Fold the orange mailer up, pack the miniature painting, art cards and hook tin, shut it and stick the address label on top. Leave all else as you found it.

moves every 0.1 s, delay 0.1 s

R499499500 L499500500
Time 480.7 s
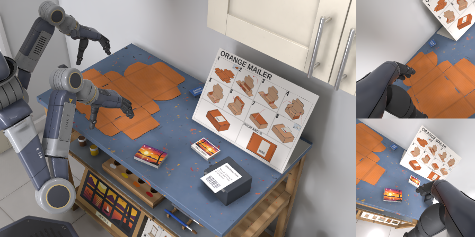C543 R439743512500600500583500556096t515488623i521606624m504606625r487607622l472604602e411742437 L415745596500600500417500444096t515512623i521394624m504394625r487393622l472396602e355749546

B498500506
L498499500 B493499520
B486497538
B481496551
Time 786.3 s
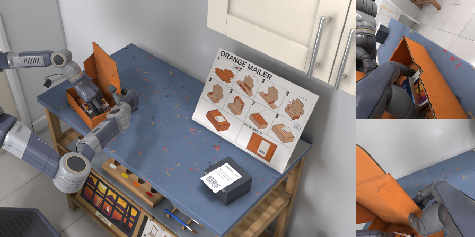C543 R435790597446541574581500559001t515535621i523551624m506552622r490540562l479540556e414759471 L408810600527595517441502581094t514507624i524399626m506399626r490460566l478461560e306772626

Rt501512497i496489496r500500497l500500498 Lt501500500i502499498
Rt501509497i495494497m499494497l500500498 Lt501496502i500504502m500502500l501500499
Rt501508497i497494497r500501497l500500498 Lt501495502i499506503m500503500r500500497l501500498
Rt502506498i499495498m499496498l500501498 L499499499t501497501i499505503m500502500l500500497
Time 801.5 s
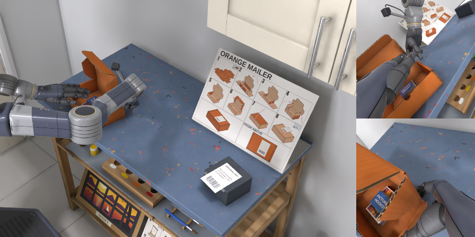C543 R431795587433573509550536579091t515493625i524600625m506600626r490540566l479539560e425730490 L388791575537592510411538476029t556396574i527357597m504347602r483357600l461377585e292793607

L503487503501500495500e502497506
L508474506503500489500e505495508
L512465507504500485500e506494508
L515461508504500484500
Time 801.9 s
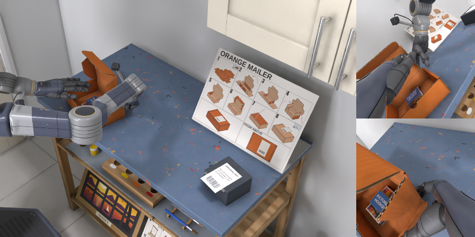C543 R431795587433573509550536579091t515493625i524600625m506600626r490540566l479539560e425730490 L391784577546588513416548477029t556396574i527357597m504347602r483357600l461377585e293792609

L520463512504500485500
L524470515504500487500
L527483518502500492500
L527496521501500496500e509489511
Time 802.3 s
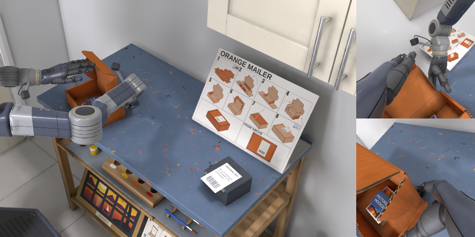C543 R431795587433573509550536579091t515493625i524600625m506600626r490540566l479539560e425730490 L401769583563576518427565480029t556396574i527357597m504347602r483357600l461377585e297789612

L521506516e503493508
L512511510
L505509505
L500507502
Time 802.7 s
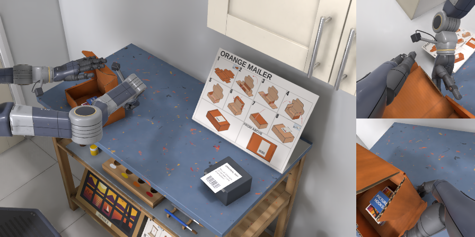C543 R431795587433573509550536579091t515493625i524600625m506600626r490540566l479539560e425730490 L410772589564574518428567480029t556396574i527357597m504347602r483357600l461377585e299786615

L497509498500500498500
L495513496501500497500
L494515496r499499498
L494514497r499499497l499501500
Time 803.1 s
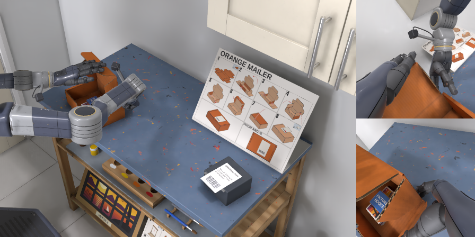C543 R431795587433573509550536579091t515493625i524600625m506600626r490540566l479539560e425730490 L409776588567572519430569481029t556396574i527357597m504347602r483356600l461377585e295789612

L495512497498500503500r499498497
L495509498497499507500
L495506499497500509500r500498496
L494503499497500509500r500498496l500501501
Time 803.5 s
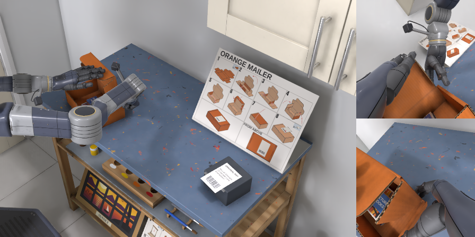C543 R431795587433573509550536579091t515493625i524600625m506600626r490540566l479539560e425730490 L407781587562577517426564479029t556396574i527357597m504347602r482356599l460377585e293791610

L493498498497500511500r499499496l501501501e516487514
L492495497496500512500r499499496e520483515
L495496498497500508500r499502499l500501501
Lr499498496l500500501
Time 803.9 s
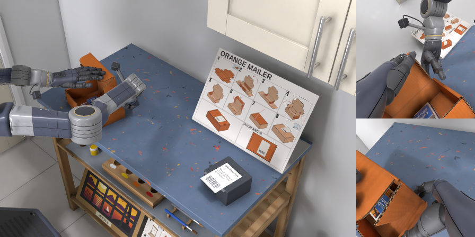C543 R431795587433573509550536579091t515493625i524600625m506600626r490540566l479539560e425730490 L404780586550586514417552477030t556396574i527356597m504346601r482355595l461378585e299786615

Lr500500501
L499501500500500501500m500502502r500498500
Lm500502503
L499501499r501502503
